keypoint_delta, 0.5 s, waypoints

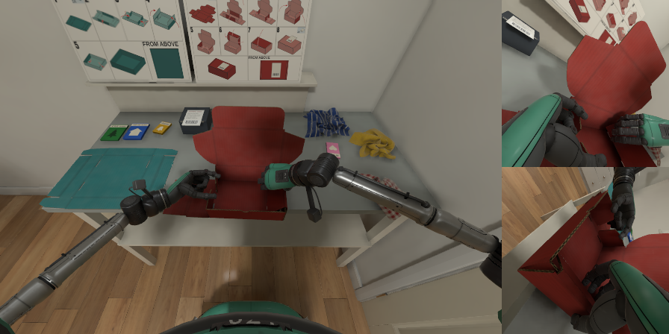R 87 517 371, 14 87 48, -99 11 9, 45, tips 15 21 125, 21 83 125, 4 77 125, -13 68 121, -28 69 109. L -114 487 350, 98 20 -4, -4 1 -100, 41, tips 21 -8 125, 18 -84 127, 6 -44 72, -10 -41 64, -21 -39 58. Base. Head 0 45. Camera 1361, 0 75 66, 100 0 0

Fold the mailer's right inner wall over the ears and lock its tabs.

R500505501488499503528497501t501513497i499492499m500495500r500507500l500508500 L500507500499501495499502504t494502499i497496499m500500499r500500499l500500499 B500500500
